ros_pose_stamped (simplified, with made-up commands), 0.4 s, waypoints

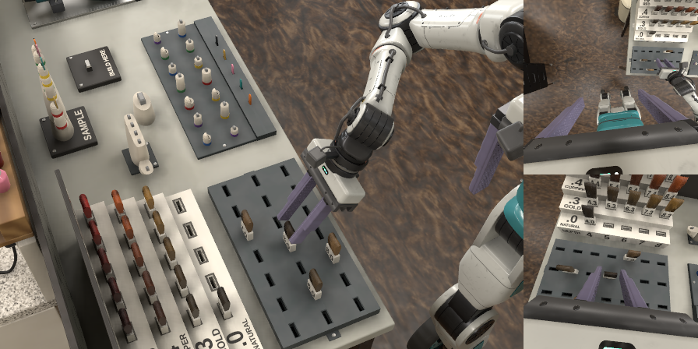R 423 -340 866, 49 -9 -86, -18 -98 0, 43. L 372 12 1297, 0 0 -100, 0 -100 0, 128. Camera 869 206 1991, -33 -48 -81, -83 56 1
right_pose: {position: {x: 0.4229, y: -0.3402, z: 0.8655}, orientation: {x: 0.962, y: -0.087, z: 0.259, w: 0.025}}
right_gripper: {position: 0.0428}
left_pose: {position: {x: 0.3723, y: 0.0124, z: 1.2974}, orientation: {x: -1.000, y: 0.000, z: 0.000, w: 0.000}}
left_gripper: {position: 0.1280}

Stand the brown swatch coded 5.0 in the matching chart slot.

right_pose: {position: {x: 0.4223, y: -0.3398, z: 0.8241}, orientation: {x: 0.961, y: -0.087, z: 0.260, w: 0.024}}
right_gripper: {position: 0.0028}
left_pose: {position: {x: 0.3723, y: 0.0122, z: 1.2974}, orientation: {x: -1.000, y: 0.000, z: 0.000, w: 0.000}}
